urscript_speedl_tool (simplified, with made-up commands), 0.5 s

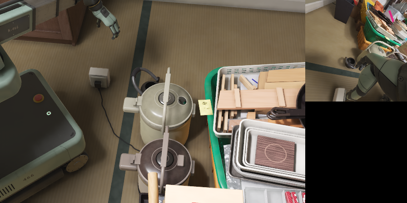R -199 1386 1367, -14 99 7, 88 16 -45, 78, tips 15 0 124, 21 93 125, 4 93 125, -12 94 122. Camera 1759, 1 82 57, 100 -1 0

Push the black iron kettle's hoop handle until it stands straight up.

speedl(in_tool([0.001, -0.005, 0.001, 0.01, 0.00, 0.01]), a=5)
rq_move(47)
set_thumb([0.000, 0.000, 0.000])
set_index([0.000, 0.000, 0.000])
set_middle([0.000, 0.000, 0.000])
set_ring([0.000, 0.000, 0.000])
